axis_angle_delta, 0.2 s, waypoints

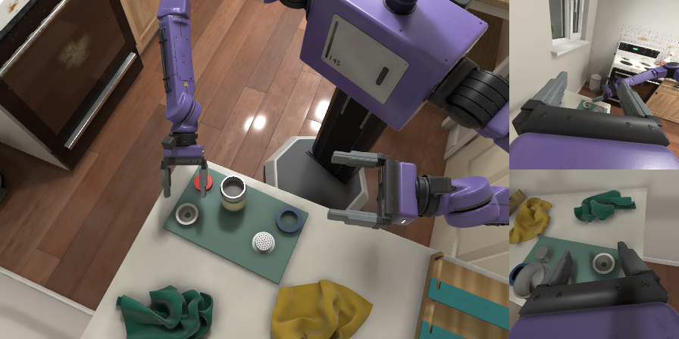R 592 -133 127, 61 61 -51, 68 -73 -5, 83. L 449 158 439, 57 -82 -7, -82 -57 0, 94. Base. Camera 713 191 992, -31 -26 -92, -69 72 3

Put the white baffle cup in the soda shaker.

right position: 1.1 0.6 -4.0; rotation: -0.61 0.50 -0.61 11.5
left position: 0.0 0.0 0.0; rotation: -0.77 -0.42 -0.47 0.1
base: 0.0 0.0 0.0
